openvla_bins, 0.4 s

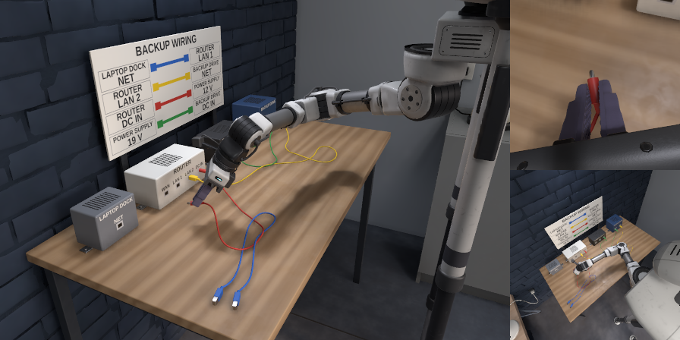R -149 78 1054, -57 75 33, -3 -42 91, 10. Base. Camera 597, -1 -90 -43

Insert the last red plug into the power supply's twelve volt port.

152 94 191 128 151 138 1 128 128 128
